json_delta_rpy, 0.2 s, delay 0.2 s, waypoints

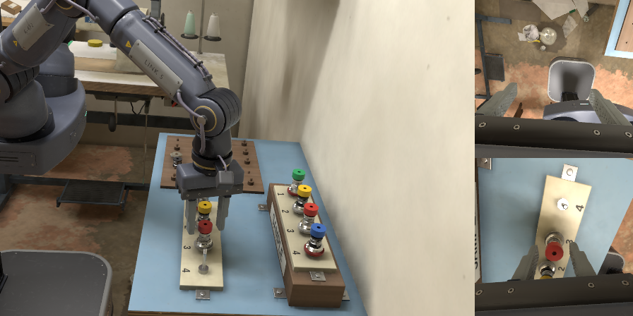R 494 -513 917, 0 0 -100, -96 -28 0, 46. L 356 206 1124, 0 0 -100, 0 -100 0, 110. Base. Camera 429 -1270 1451, 13 88 -46, 99 -9 11

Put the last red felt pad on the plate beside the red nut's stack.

{"right": {"position": {"x": -0.3, "y": 19.8, "z": 20.5}, "rotation": {"roll": 0.0, "pitch": 0.1, "yaw": -0.1}}, "left": {"position": {"x": 0.0, "y": -0.1, "z": 0.0}, "rotation": {"roll": 0.0, "pitch": -0.1, "yaw": 0.0}}, "base": {"forward": 0.3, "left": -0.2, "turn_left": 0.0}}
